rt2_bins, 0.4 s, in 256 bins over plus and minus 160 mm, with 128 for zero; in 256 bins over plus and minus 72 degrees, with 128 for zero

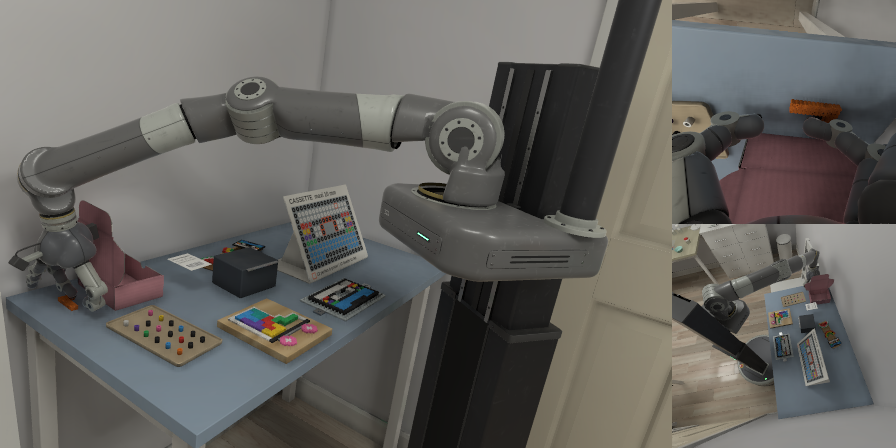R 681 -325 23, -16 -13 -98, 61 -79 0, 40, tips 0 -33 158, 30 125 157, 0 30 160, -30 124 157. Base. Camera 564 683 527, -37 -88 -29, -93 35 13

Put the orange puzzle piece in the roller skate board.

0 129 127 119 128 128 128 188 128 128 128 128 128 128 128 128 128 128 128 128 128 128 128
